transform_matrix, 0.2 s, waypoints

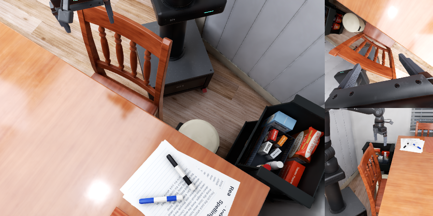R 380 -374 1146, 0 0 -100, 0 -100 0, 110. Camera 837 -289 1667, -30 8 -95, 26 97 0
matrix: 1.000 0.000 0.000 0.380 0.000 -1.000 0.000 -0.374 0.000 0.000 -1.000 1.146; gripper: 0.110

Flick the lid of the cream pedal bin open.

stay
